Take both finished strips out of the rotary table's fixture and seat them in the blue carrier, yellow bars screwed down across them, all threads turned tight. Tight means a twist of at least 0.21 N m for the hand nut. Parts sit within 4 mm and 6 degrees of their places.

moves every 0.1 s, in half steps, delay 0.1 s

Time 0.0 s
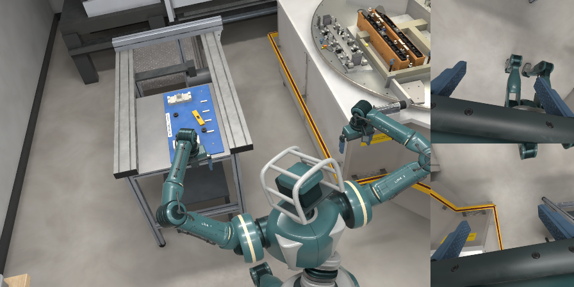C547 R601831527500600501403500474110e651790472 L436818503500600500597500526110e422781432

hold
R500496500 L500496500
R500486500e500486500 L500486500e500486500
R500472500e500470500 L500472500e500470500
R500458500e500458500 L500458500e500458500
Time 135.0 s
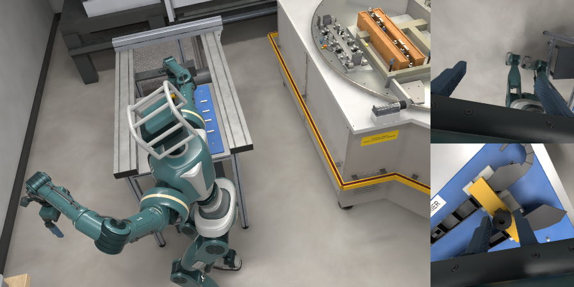C547 R392876705500600500516500599037e422808638 L328785436500600500513500599110e389747395

R500500500501376502500
R500500500498376501500
R500500500498376501500
R500500500498376501500
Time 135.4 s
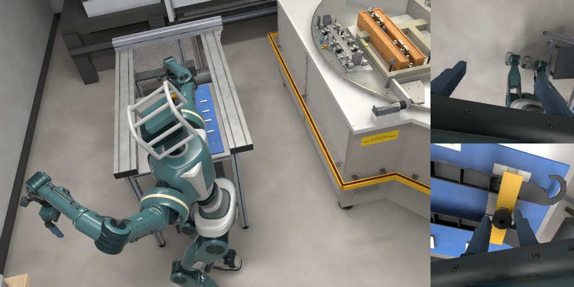C547 R392876705500600500433500574037e423808638 L328785436500600500513500599110e389747395

R500500500500378500500
R500500500500382500500
R500500500498402501483
R500500500498478501500
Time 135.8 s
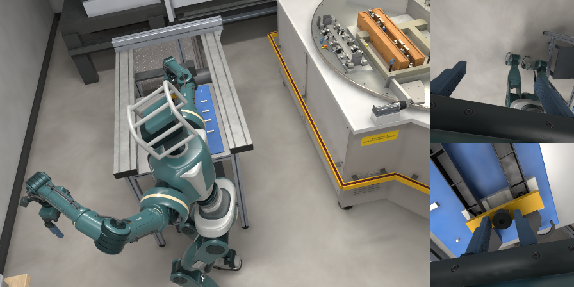C547 R392876705500600500400500496037e423808638 L328785436500600500513500599110e389747395

R499502498500562500500
R500500500502608499500
R500502500500620497500
R500502500500622497500
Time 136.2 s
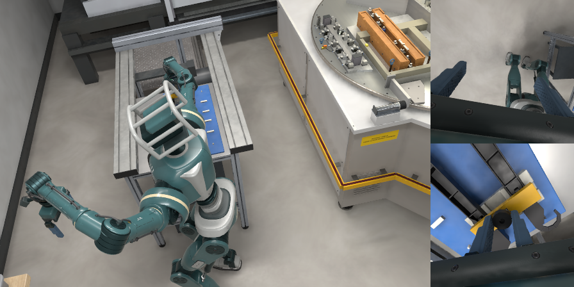C547 R392876705500600500408500539029e423808638 L328785436500600500513500599110e389747395

R500500500500624497500
R500500500502624499500
R500500500502624499500
R498500501502624499500
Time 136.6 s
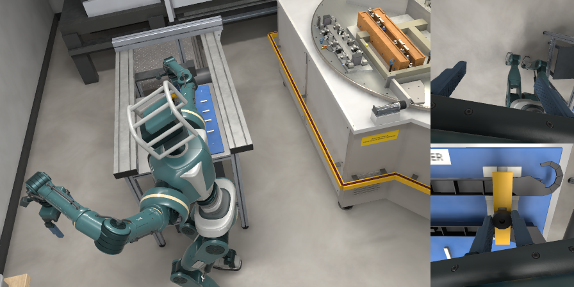C547 R392876705500600500473500596029e423808638 L328785436500600500513500599110e389747395

R498500501502622499500
R498500501502624499500e497496502
R498500501502624499500
R498500501502624499500
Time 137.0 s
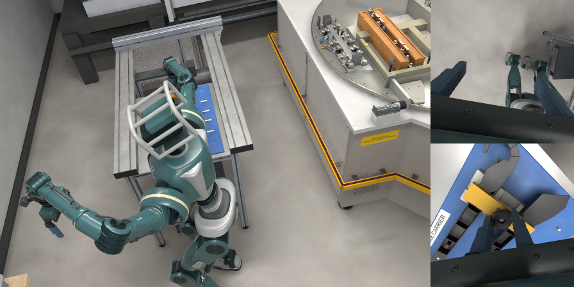C547 R392876705500600500559500581029e423808638 L328785436500600500513500599110e389747395

R500500503502624499500
R500500503502624499500
R500500503500622497500
R500500503500624497500
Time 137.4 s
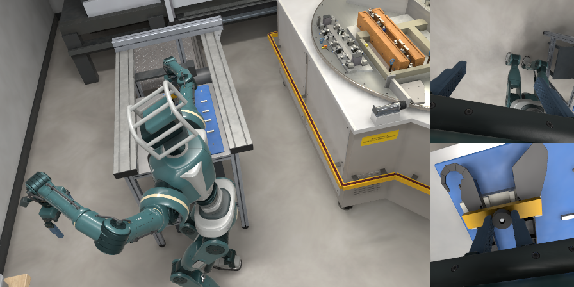C547 R392876705500600500600500504029e423808638 L328785436500600500513500599110e389747395

R500500503502624496500
R501500502502622496500
R501500502502624496500
R501500502502624499500
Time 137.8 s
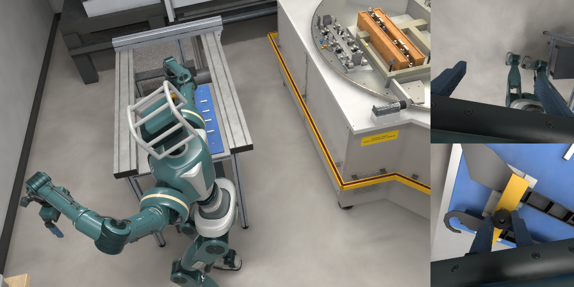C547 R392876705500600500566500425029e423808638 L328785436500600500513500599110e389747395

R501500502502624499500
R501500502502624499500
R501500502500622497500
R501500502500618497500
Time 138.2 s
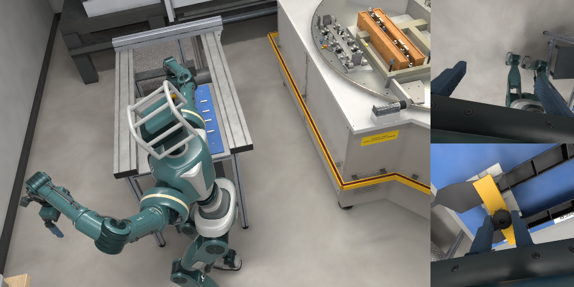C547 R392876705500600500482500402029e423808638 L328785436500600500513500599110e389747395

R501500502502600499510
R501500502500522500508
R500500500500438500500
R499502498500392500500
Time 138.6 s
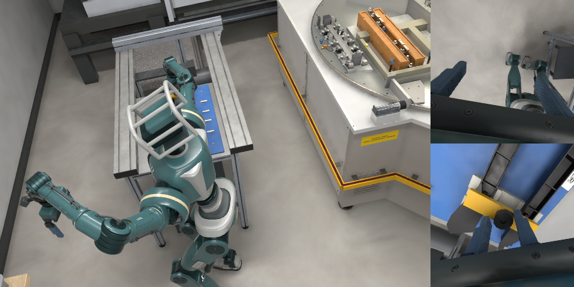C547 R392876705500600500445500417037e422808638 L328785436500600500513500599110e389747395

R500500500500380500500
R500500500498378501500
R500500500498376501500
R500500500500376503500
